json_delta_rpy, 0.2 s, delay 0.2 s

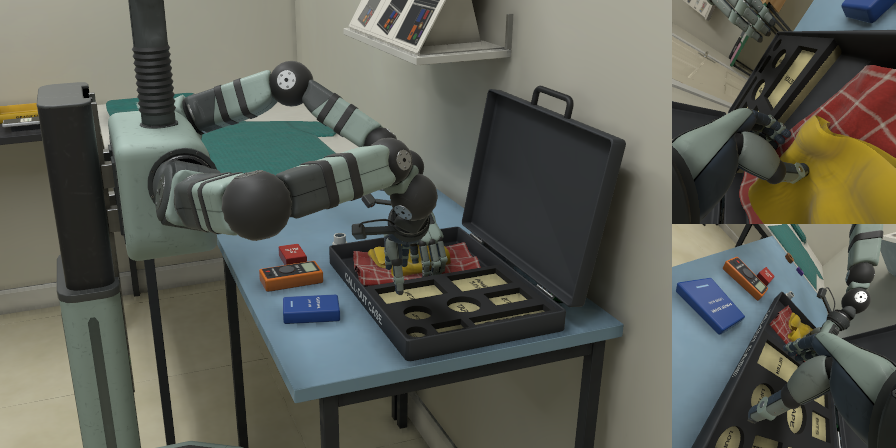R 387 -328 899, 0 1 -100, 24 97 0, 81, tips 12 -11 103, 17 87 105, 4 89 105, -10 90 102. L 509 -163 821, 3 0 -100, -1 100 0, 41, tips 13 -10 105, 17 -64 106, 3 -64 105, -11 -64 102. Base. Camera -72 -1476 1484, 28 89 -37, 95 -31 -2

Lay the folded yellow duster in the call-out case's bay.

{"left": {"grip": 0.41, "thumb": {"thumb_x": 0.1, "thumb_y": -2.0, "thumb_z": 0.1}}}
